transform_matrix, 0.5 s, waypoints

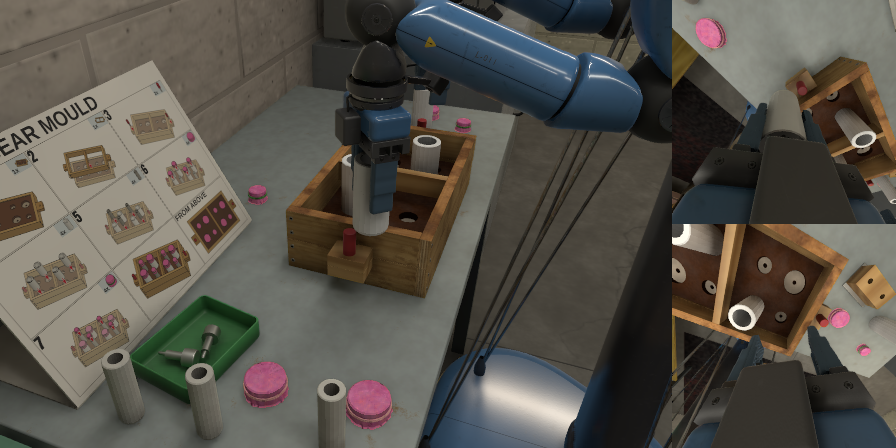R 326 -83 201, 4 3 -100, 57 -82 0, 65. L 315 267 186, 0 1 -100, 67 -75 -1, 47. Base. Camera 128 869 555, 30 -77 -55, -93 -37 0
right matrix: 0.821 0.570 0.038 0.326 0.569 -0.822 0.029 -0.083 0.048 -0.002 -0.999 0.201; gripper: 0.065
left matrix: 0.746 0.666 0.001 0.315 0.666 -0.746 0.009 0.267 0.007 -0.006 -1.000 0.186; gripper: 0.047
base: 0.000 0.000 0.000

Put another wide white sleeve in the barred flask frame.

right matrix: 0.920 0.393 0.003 0.355 0.393 -0.920 0.000 -0.202 0.003 0.001 -1.000 0.171
left matrix: 0.529 0.848 0.000 0.306 0.848 -0.529 -0.001 0.176 -0.001 0.001 -1.000 0.148; gripper: 0.044
